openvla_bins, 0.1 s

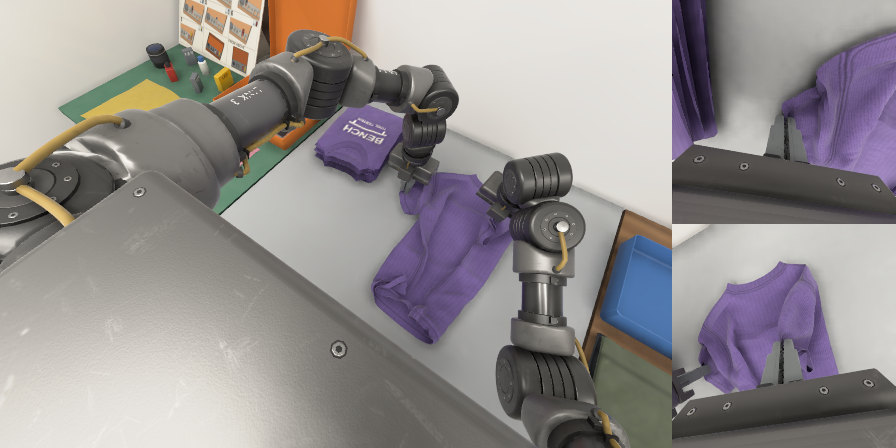R 359 -28 666, 21 21 96, 71 64 -30, 3. L 190 -100 802, 3 48 87, 80 51 -31, 3. Base. Camera 649, 0 -52 -86

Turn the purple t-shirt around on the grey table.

124 127 136 128 125 124 4 128 128 128 128 128 128 3 128 128 128
